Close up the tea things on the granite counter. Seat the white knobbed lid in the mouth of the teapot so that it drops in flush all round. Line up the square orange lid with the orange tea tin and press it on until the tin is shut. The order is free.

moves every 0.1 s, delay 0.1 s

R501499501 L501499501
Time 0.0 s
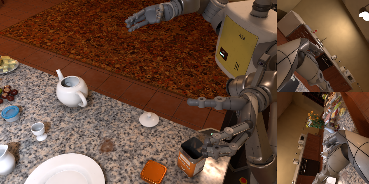C541 R504587453456499410415533541104t509490633i525612635m507613635r489613631e508573558 L532588334400500491491499600104t509510633i525388635m507387635r489387631e604670344

R502502500501500500500t501503501i500497501m500496500r500496500
R503506497502499500500t501507501i500493501m500493500r500493500
R504514491506498500500t502510500i500490500m500490500r500490500
R505523485511498500500t502511500i500490499m500489500r500490500
R506533480517497501500t502509499i500491499m500489500r500489500
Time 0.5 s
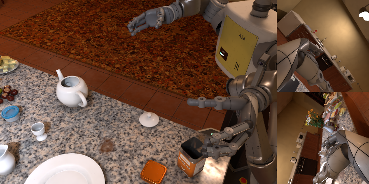C541 R505593449458505410414530542088t510499634i525603636m506604635r489604631e507573555 L532588334400500491491499600104t509510633i525388635m507387635r489387631e604670344

R507541475523495501500t501509500i500491500m500489500r500489500 L501499501
R507544474527494500500t501505500m500495500r500495500
R507544476528494500500t501505500i500494500m500495500r500495500
R507545479529494500500t500504500i500498500m500499500r500497500e498499462
R506544481529494500500t501515500i500492500m500495500e501499461
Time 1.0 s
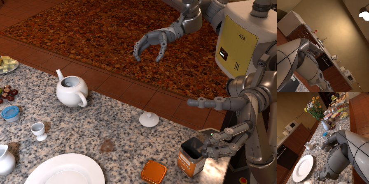C541 R508618436466546418410509542066t512510634i525591635m506592635r489592631e503575535 L532588334400500491491499600104t509510633i525388635m507387635r489387631e604670344

R505545481529494500500t500502500i500499500m500498500
R505547482529494500500t500508500i500495500m500496500
R504549484528494500500t499494500i500503500m500501500
R504552486527494500500i500502500m500501500
R503549490523495500500
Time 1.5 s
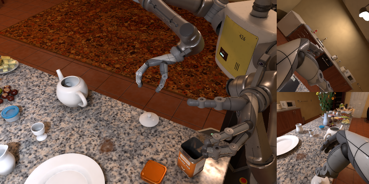C541 R510646426473583450406488531056t513516634i525588635m506589635r489591631e504578512 L532588334400500491491499600104t509510633i525388635m507387635r489387631e604670344

R503542495517496500500
R502530498510497501500
R501519500
R501509502
R501503502
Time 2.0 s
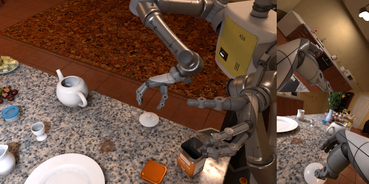C541 R511665424475592469404481522061t512512634i525590635m506590635r489591631e506586497 L532588334400500491491499600104t509510633i525388635m507387635r489387631e604670344

hold
hold
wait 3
R501498502
hold
R501498502
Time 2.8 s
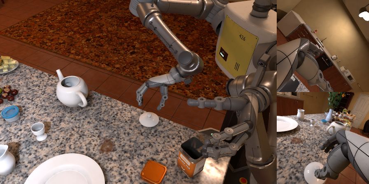C541 R511665425475591468404481522061t512512634i525590635m506590635r489591631e506587497 L532588334400500491491499600104t509510633i525388635m507387635r489387631e604670344

hold
hold
R501503501t500502500i500498500m500498500r500498500
R501508501t501506500i500494500m500494500r500494500
R501514501t501509500i500491500m500491500r500491500
R501519501t502511500i500490500m500489500r500490500
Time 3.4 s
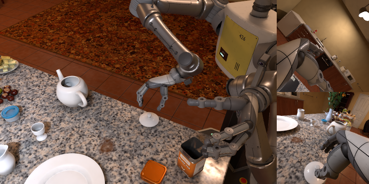C541 R511667425475591468404481522057t513514634i525587635m506588635r489588631e506588497 L532588334400500491491499600104t509510633i525388635m507387635r489387631e604670344

R501522501t502510500i500489500m500489500r500489500
R501521501500500499500t501509500i500495500m500495500r500495500
R501515501t500502500i500495500m500495500r500495500
R501510502t500502500i500497500r500497500
R501504501t500502499
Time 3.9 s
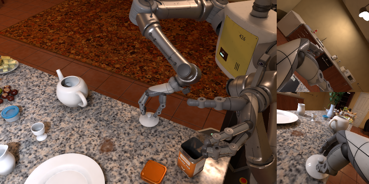C541 R511677424476592469404482522031t515528634i525575635m506575635r489576631e505595495 L532588334400500491491499600104t509510633i525388635m507387635r489387631e604670344

Rt501511498i499494499m500497499
Rt500501500i500499500m500499500
Rt500502500i500498500m500498500
Rt499496501r500498500
Rt500502501i500496500m500496500r500495500
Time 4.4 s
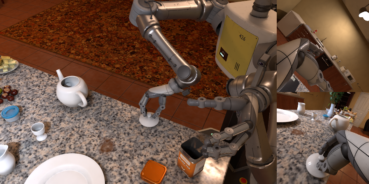C541 R512679424476592469404482522023t515532633i525570635m506571635r489573631e505596494 L532588334400500491491499600104t509510633i525388635m507387635r489387631e604670344

Ri500495500m500495500r500495500
Rt501504500i500495500m500495500r500495500
Rt501505500i500495500m500495500r500495500
Rt501505500i500499500m500495500r500495500
Rt500499500m500498500r500495500
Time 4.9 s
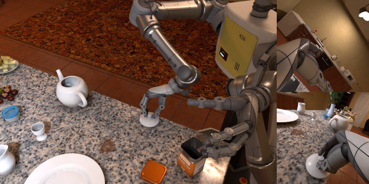C541 R512679424476592469404482522015t516534634i525565636m506565635r489566631e505596494 L532588334400500491491499600104t509510633i525388635m507387635r489387631e604670344

Rt501507498i499495498m500498499r500494500
Rt501513496i499491497m500497498
Rt501514496
Rt501514496i499492498m500496498
R500494502t501513496i499491497
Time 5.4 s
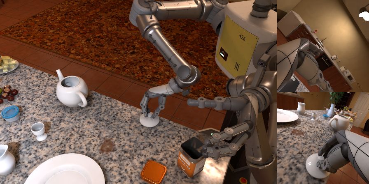C541 R512679424476592469404482522013t516535634i525564635m506564635r489559631e505596494 L532588334400500491491499600104t509510633i525388635m507387635r489387631e604670344

R499488502t501514496
R495477504500501501500t501514496
R489468506500503501500t501515495m500495498
R479464509500504500500t501516495
R470464512500505500500t501517494i498491497m500493497
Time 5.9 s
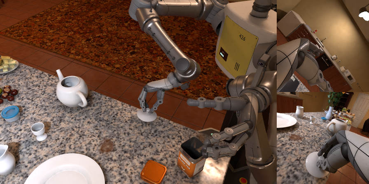C541 R509670426474592469405481524012t516536634i525563635m507564635r489559631e505589498 L532588334400500491491499600104t509510633i525388635m507387635r489387631e604670344

R464468514500506500500t501517494
R462472515500507500500t501517494m500491496
R460476516500508500500t501516494
R458478517500508500500t501516494
R457481517500508501500t501516494m499491496
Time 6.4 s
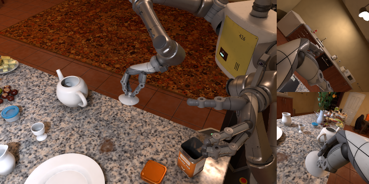C541 R489654433471592473408482535011t516537634i525562635m507565636r489559631e503579513 L532588334400500491491499600104t509510633i525388635m507387635r489387631e604670344

R457483517500508501500t501516495
R456485518500508500500t501516495
R456486518499508500500t501516495
R456488518499508501500t501516494
R455490518500508501500t501516494
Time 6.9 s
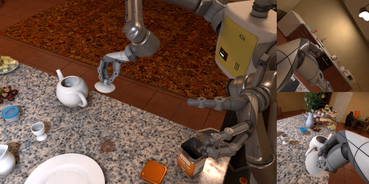C541 R464645442468592478415482549010t516537634i525562635m506565636r489559631e503577523 L532588334400500491491499600104t509510633i525388635m507387635r489387631e604670344

R455492518500508501500t501516494
R455494518500508501500t501516495
R455497518499507501500t500516495
R457499517499506501500t500516495
R464503515500504501500t500516495
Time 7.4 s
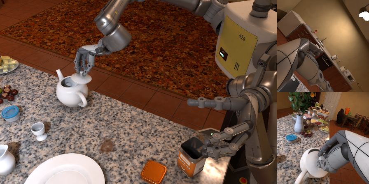C541 R438642451465592482423482561010t516537634i525562635m506565636r489559631e502580525 L532588334400500491491499600104t509510633i525388635m507387635r489387631e604670344

R473508512500503501500t500516495
R484509507t500516495
R493507504t500516495m500491496
R499504502t500516495
Rt500516495
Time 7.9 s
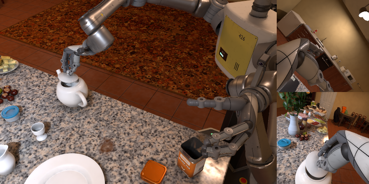C541 R425645456464592484426482565010t516537634i525562635m506565636r489559631e500585524 L532588334400500491491499600104t509510633i525388635m507387635r489387631e604670344

Rt500516495
Rt500516495
R501500501500501500500t500516495
R500500501501501498500t500516495
R499500500503500495500t500516495
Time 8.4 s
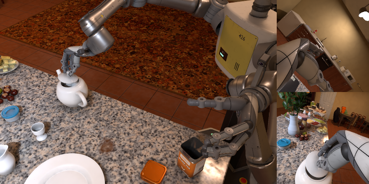C541 R425646456464592485426482565010t516537634i525562635m506565636r489559631e500585524 L532588334400500491491499600104t509510633i525388635m507387635r489387631e604670344

R498501499505499491500t500516495
R497502499507500488500t499516495
R498503499507500488500t499516495m500490496
R499503499506500489500t499516495
R500503500504500493500t499516494
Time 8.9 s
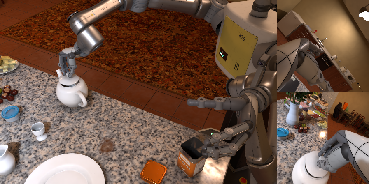C541 R424648455485599496423490563010t516537634i525562635m506565636r489559631e501589513 L532588334400500491491499600104t509510633i525388635m507387635r489387631e604670344

R500504501t499516494i499493498
R501504502t499516494
R501504503t499516495
R501504502t499516494
R501503501t499516494
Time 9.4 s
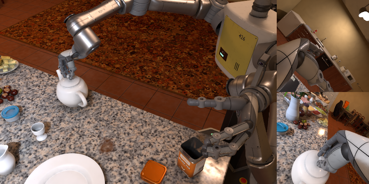C541 R424651455487599498423491563010t516537634i525562635m506565636r489559631e501590512 L532588334400500491491499600104t509510633i525388635m507387635r489387631e604670344

Rt499516494
Rt499516494
Rt499516495
Rt499516495
Rt499511497i499495498m500493497 L500499501499500500500t500499501i500502501m500502500r500502500
Rt500503499i500499499m500498499 L496500499495501498500t500495501i500503501
Rt500500499i500501500m500501500 L491502497490503496500t500499500i500501500
Rt500499500r500501500 L486504495485505494500t500496501i500501500
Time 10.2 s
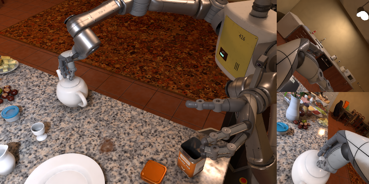C541 R424651455486599498423491563012t516536634i526562635m506565636r489559631e501591512 L531588333400501492492505600102t509508634i525390636m506389635r489389631e605670344

R501499501i500501500m500501500r500502500 L482506495481506493500t500492502i500503501m500502500e527502495
R501494502t500499500i500501500m500501500 L476509497475510491500t500487503i500504501m500504501e533499493
R502487503t500497500i500504500m500503500r500504500 L470513501470513490500t499489502e536494491
R506475506t499493500i499510500m500507500r500509500 L470516506468516491500t499508498i500494498m500499500
R512467511t498490500i499512500m500510499r500515500 L472518510467517491500i500493498m500497499
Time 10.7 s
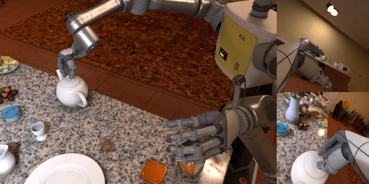C541 R424648456487599498423491563018t516533634i526566635m506568636r489562631e501589512 L517595332402518506514547587085t511495637i525397637m506393636r489389631e621669340

R522467520t498489500i500512500m501510499r500512500 L475518514467518492500
R530472528t498489500i500511500m501510500r500514500 L478519517468519493500
R535477533t498489500i500511500m501510500r500513500 L481520519468520494500
R537482534t498488500i500511500m500511500r500514500 L485520520468521495500
R538486534t498489500i500511500m500511500r500513500 L489519519468521496500
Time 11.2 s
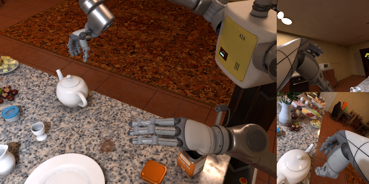C541 R438633468485599497423490563052t513517634i525585635m507585635r489584631e503576530 L504607340411541521545582534103t509508634i525390635m506390635r489389631e636653331

R539488534t499493500 L492519518468521496500
R538490535 L496520518468521497500
R536493535 L500520516468521498500e493445492
R532495530 L502521514469522498500
R526496523 L504522511469522498500
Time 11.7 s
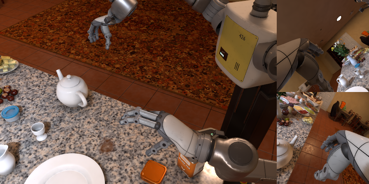C541 R458627486485599497423490563069t512508634i525594635m507594635r489594632e508569553 L501619350422559522549579463103t509508634i525390635m506390635r489389631e638623324

R518497516 L506521508469522498500
R511499510 L508522507470523498500
R505500505 L508522506471524498500
L507522505471524498500
L507522505472524498500
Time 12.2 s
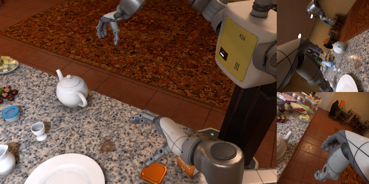C541 R465627492486599497423491563069t512508634i525594635m507594635r489594632e512567561 L504632353431571516522541412103t509508634i525390635m506390635r489389631e629608323

R501499502 L507522506473525497500
L506522506474526496500
L505522506474526496500
L503521507475527495500
L502520508475528494500
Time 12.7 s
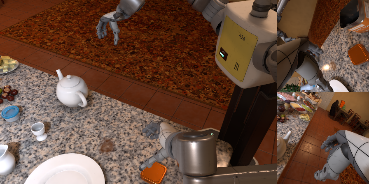C541 R465627492486599498423491563069t512508634i525594635m507594635r489594632e512567561 L508645355440580509476493403103t509508634i525390635m506390635r489389631e614606324

L502520509475529493500
L502519510476530492500
L501518511477530490500
L501517511477529490500
L501515510477529489500
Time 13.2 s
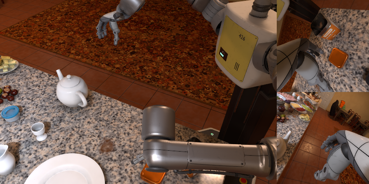C541 R465627492486599498423491563069t512508634i525594635m507594635r489594632e512567561 L509657359455589502427465441103t509508634i525390635m506390635r489389631e595605328

L502514508477529488500
L502513508477530487500
L503513507477529487500e462488523
L504512506478528486500e464477526
L504510505480526486500e466473528
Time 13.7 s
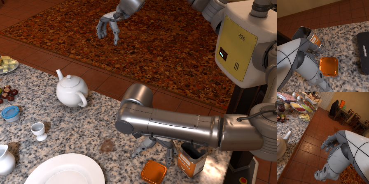C541 R465627492487599498423491563069t512508634i525594635m507594635r489594632e512567561 L511666361472595483404472504103t509508634i525390635m506390635r489389631e576600338

L504507503483521488500e471475527
L504505502487516490500e477479524
L504504502490513492500e481484521
L503503501493510494500e485489517
L502501500496505496500
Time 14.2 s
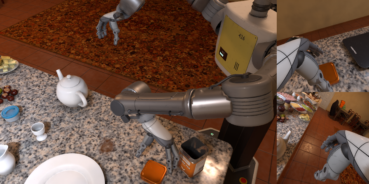C541 R465627492487599498423491563069t512508634i525594635m507594635r489594632e512567561 L513670361482593467409497541103t509508634i525390635m506390635r489389631e563588350

hold
hold
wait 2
L502499501
R502499500
L502499501
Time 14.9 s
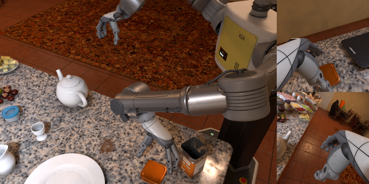C541 R465627492487599498423491563069t512508634i525594635m507594635r489594632e512567561 L513670361483592465410500543103t509508634i525390635m506390635r489389631e561586352

hold
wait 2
Lm500502500
Li497499500m499521498r499510501
Lt500501499i494499499m499545483r499544492
Li493499499m500556459r500563467
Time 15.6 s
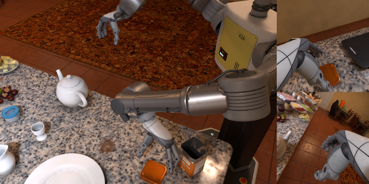C541 R465627492487599498423491563069t512508634i525594635m507594635r489594632e512567561 L513670361483592465410500543097t509508634i523388635m506403634r488395632e561586352

Lt500502500i495498499m501540454r501552446
Lm501518468r502524450
Lm501504487
Lm500501493
Lm500500495r500500497
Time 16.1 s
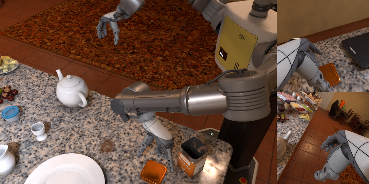C541 R465627492487599498423491563069t512508634i525594635m507594635r489594632e512567561 L513670361484592465410500543074t509510633i517388634m507453585r489457573e561586352

L501502500m500500496r500500499
L501505500
L501511500
L501517500
L501521500
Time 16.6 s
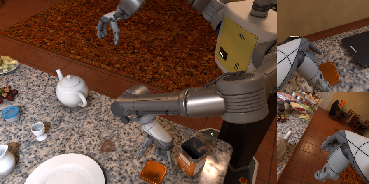C541 R465627492487599497423491563069t512508634i525594635m507594635r489594632e512567561 L513674361483592465410500543074t509510633i517388634m507453580r489457571e560588352

L501522500
L501518501500501501500
L501512501
L501506501
hold
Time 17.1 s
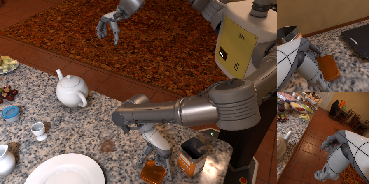C541 R465627492487599498423491563069t512508634i525594635m507594635r489594632e512567561 L513684361483592465410500543074t509510633i517388634m507453580r489457571e558594353

hold
Lt500498501
Lt501494501i500504501
Lt501493501i499505501
Lt500497500
Li500505500
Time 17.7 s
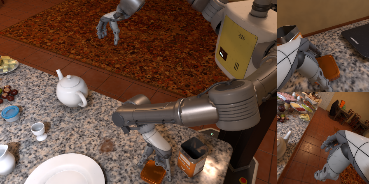C541 R465627492487599498423491563069t512508634i525594635m507594635r489594632e512567561 L513684361483592465410499544068t509506634i517391635m507453580r489457571e558595353

Li500506500
L501499500
Lt499506499i500505500
Li500505500
Li500505500
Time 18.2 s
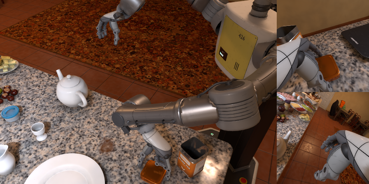C541 R465627492487599498423491563069t512508634i525594635m507594635r489594632e512567561 L513684361483592465410499544065t509507634i516399635m507453580r489457571e558595353

Li500505500
Li500505500
Li500505500
Li500505500
Li500505500
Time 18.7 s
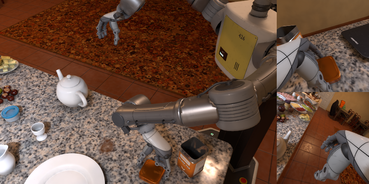C541 R465627492487599498423491563069t512508634i525594635m507594635r489594632e512567561 L513684361483592465410499544064t509510633i516407635m507453580r489457571e558595353

Li500505500
Li500505500
Li500505500
Li500505500
Lt501488503i501507500r500500499
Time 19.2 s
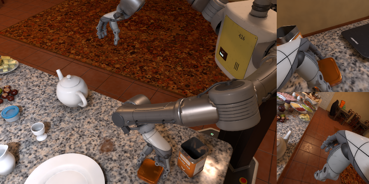C541 R465627492487599498423491563069t512508634i525594635m507594635r489594632e512567561 L513684361483592465410499544061t509511633i516414635m507453580r489457571e558595353

Lt501471504i502520497m500500497r500500497
Lt502457502i504532491
Lt502457501i504537489m500500496r500500497
L501496500t502458500i504538489m500500497r500500497
L501491500t501459500m500500497r500500497
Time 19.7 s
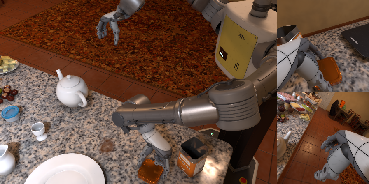C541 R465627492487599497423491563069t512508634i525594635m507594635r489594632e512567561 L513684361483592466410499544056t509506634i517415636m507453577r489457568e558594353

L502480500500501500500t501459500m500500497r500500497
L503468501500503500500t501459500i502537489m500500497r500499497
L505459502500506500500t501459500m500500497r500499497
L508453502500509500500t502459500i503537489m500500497r500499497e514462501
L513451502500511500500t501459500m500500497e518455503
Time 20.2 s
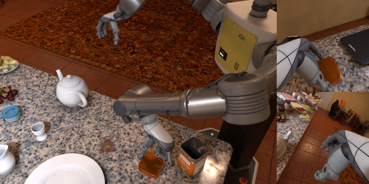C541 R465627492487599498423491563069t512508634i525594635m507594635r489594632e512567561 L514669361480592467413499550056t509506634i515415635m507453572r489456563e564581351

L519451504499512500500t501459500m500500497r500499498
L527457506499512499500t501459500m500499498
L535465507500513499500t501459500m500499498r500498499e531470494
L542478508500512499500t501459500e531473495
L547493510500511499500t501459500e528485492
